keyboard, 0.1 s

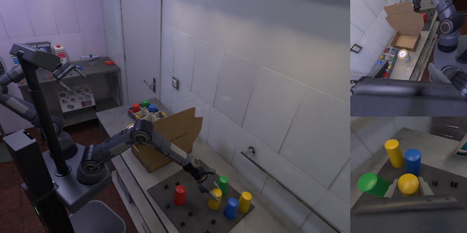R 278 983 721, 68 67 -30, -40 0 -92, 53. L -556 612 1197, 74 66 -16, -51 40 -76, 110. Base. Camera 1982, 3 57 82, 100 -6 0

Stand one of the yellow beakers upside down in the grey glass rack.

R> a1 r13 w1 x3
